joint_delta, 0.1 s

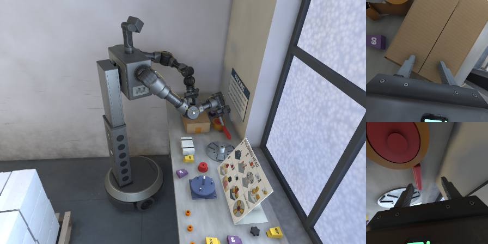R joints 39 23 -11 69 -49 -98 146, 631 -462 101, 14 -53 -84, 96 -12 24, 70. L joints 79 -10 -100 65 -55 3 -112, 510 -160 120, -3 -41 -91, -100 9 -1, 60. Torso joints 841. Base. Camera -540 -1591 1186, 46 68 -57, 85 -53 4

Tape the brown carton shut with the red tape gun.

R564466522358544442476500 L496498498499501500501501 B500500500
